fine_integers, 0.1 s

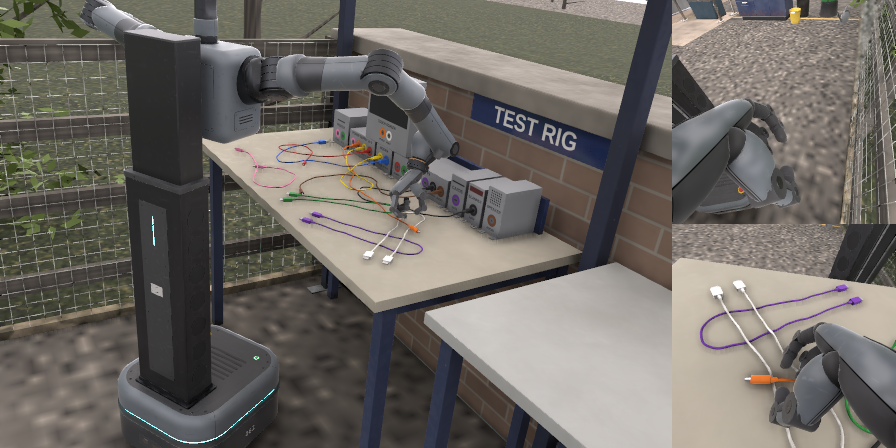R 268 -568 871, -15 -46 -88, -71 67 -23, 13, tips 17 26 107, 26 67 109, 6 44 75, -13 40 66. L 281 438 992, 5 47 -88, 97 18 15, 18, tips 17 -22 108, 26 -71 109, 6 -44 74, -13 -41 66. Base. Camera -1252 -1207 1568, 79 46 -41, 53 -85 7
26825,-56794,87089,10327,-25713,5415,1289,1727,2603,10732,2579,6698,10889,560,4386,7483,-1308,3991,6647,28133,43790,99172,-17600,-21986,-5989,1830,1721,-2235,10762,2614,-7067,10899,560,-4364,7447,-1314,-4058,6648,0,0,0

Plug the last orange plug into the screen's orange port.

26876,-56742,86879,10381,-25720,5459,1311,1731,2581,10734,2539,6672,10883,560,4385,7468,-1335,3991,6618,28127,43833,99151,-17600,-21986,-5986,1839,1729,-2233,10768,2638,-7069,10895,560,-4401,7419,-1336,-4072,6595,23,0,6
